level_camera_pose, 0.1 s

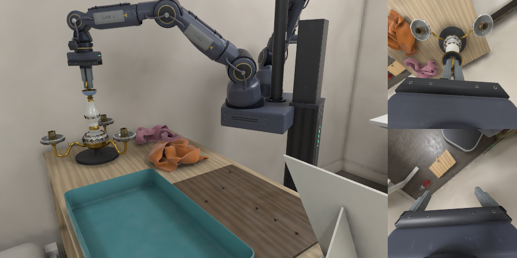R 534 84 1639, 0 100 0, -100 0 4, 110. L -400 138 1043, 0 100 0, -100 0 9, 6. Base. Camera 430, -1 29 96, 100 2 0
R633521660500600500400500504110 L400535511500600500400500509006 B500500500

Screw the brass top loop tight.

L400535511499600500416500555000
